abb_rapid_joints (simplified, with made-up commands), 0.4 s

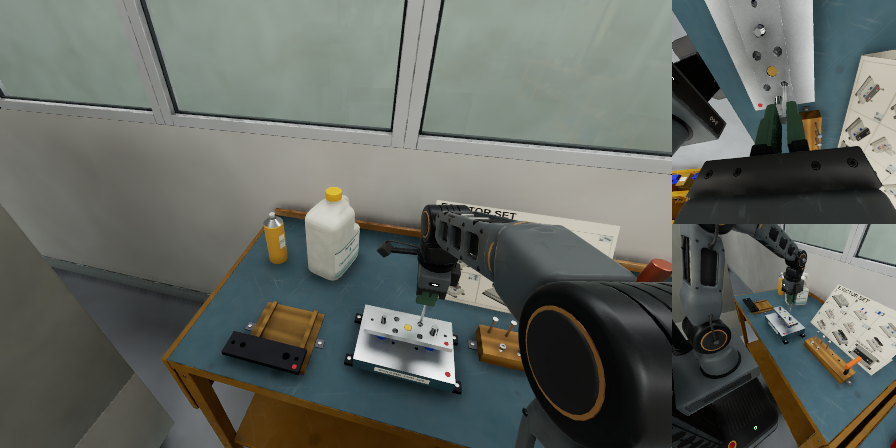R joints -9 11 107 0 62 104, 466 65 194, 0 0 -100, 100 -9 0, 11. Torso joints 424. Base. Camera 26 182 687, 79 14 -59, 17 -99 0
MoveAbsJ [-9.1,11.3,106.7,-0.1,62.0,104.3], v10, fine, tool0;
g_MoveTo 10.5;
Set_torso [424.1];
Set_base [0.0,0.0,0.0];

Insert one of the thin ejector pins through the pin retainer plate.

MoveAbsJ [-9.0,11.9,107.6,-0.1,60.5,104.2], v30, fine, tool0;
g_MoveTo 7.2;
